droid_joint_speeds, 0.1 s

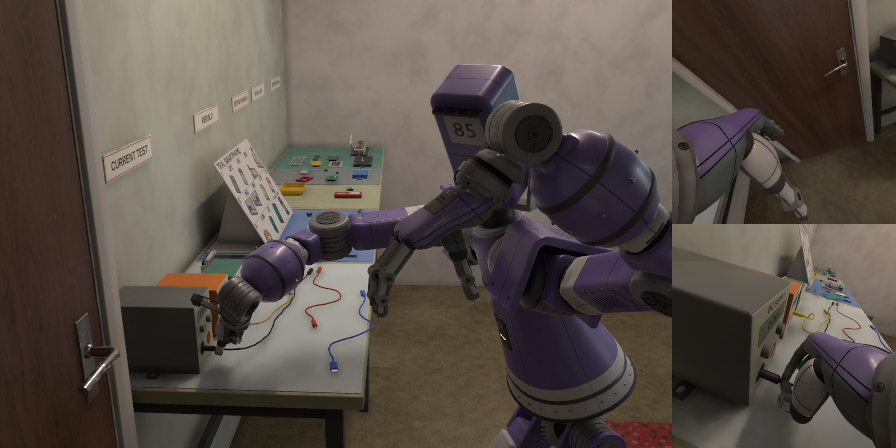R joints 108 16 -100 61 -121 103 -23, 631 -192 968, 33 -9 -94, -27 -96 0, 0, tips 16 39 106, 19 53 107, 7 44 66, -10 41 60. L joints 39 112 23 88 110 -92 7, 369 455 1353, 0 0 -100, -100 0 0, 96, tips 15 12 123, 21 -106 124, 4 -106 125, -13 -107 122. Torso joints 464. Base. Camera 599 1145 1667, -17 -94 -29, -98 18 -2

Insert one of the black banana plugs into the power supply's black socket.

[0.08, 0.06, 0.03, 0.14, 0.05, 0.11, 0.02, 0.87, 0.005, -0.017, 0.004, -0.010, 0.024, -0.003, 0.000, 0.000, 0.000, 0.001, -0.013, 0.019, -0.05, 0.02, 0.01, -0.01, 0.02, 0.03, 0.00, 0.00, 0.000, 0.000, 0.000, 0.000, 0.000, 0.000, 0.000, 0.000, 0.000, 0.000, 0.000, 0.000, 0.000, 0.000, 0.000, 0.00]
